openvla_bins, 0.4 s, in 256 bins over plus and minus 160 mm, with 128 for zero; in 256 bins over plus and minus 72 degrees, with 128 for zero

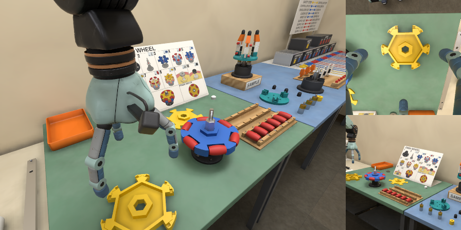R -72 71 296, 3 86 51, -100 7 -6, 129, tips 0 -72 146, 63 36 147, -63 36 147. Base. Camera 376, -2 -86 -51

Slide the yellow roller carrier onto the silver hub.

127 175 154 128 127 128 232 128 128 128 128 128 128 128 128 128 128 128 128
